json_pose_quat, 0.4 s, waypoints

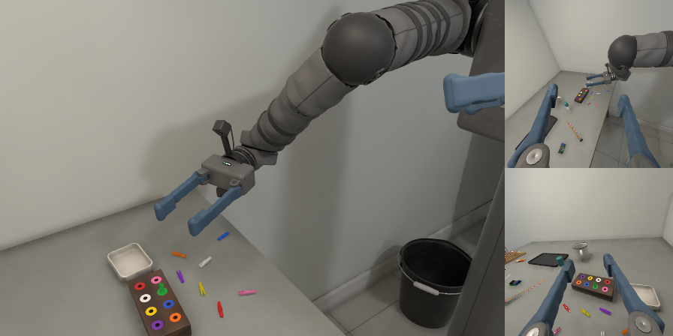R 635 -322 153, 94 33 -11, 33 -94 0, 60. L 450 11 420, 39 -85 -36, -90 -28 -33, 124. Camera 876 202 566, -52 -69 -49, -80 60 0
{"right": {"position": [0.635, -0.322, 0.153], "rotation": [0.112, -0.734, -0.123, -0.659], "gripper": 0.060}, "left": {"position": [0.450, 0.011, 0.420], "rotation": [0.214, 0.604, -0.560, 0.524], "gripper": 0.124}}

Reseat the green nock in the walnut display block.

{"right": {"position": [0.631, -0.324, 0.157], "rotation": [0.116, -0.727, -0.124, -0.666]}, "left": {"rotation": [0.214, 0.605, -0.560, 0.524]}}
